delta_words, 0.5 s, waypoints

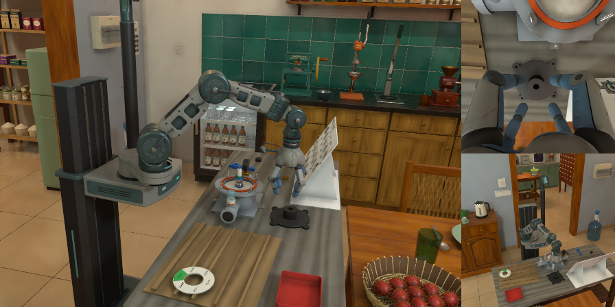R 219 588 1291, -1 100 0, 86 0 51, 68, tips 0 -44 157, 43 0 157, 0 43 157, -44 0 157. Base. Camera 705, 1 34 94, 100 -3 0

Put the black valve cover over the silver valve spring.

R right 17 down 44 near 9 tipright 1 close 1t500500500i500500500m500500500r500500500 B500500501
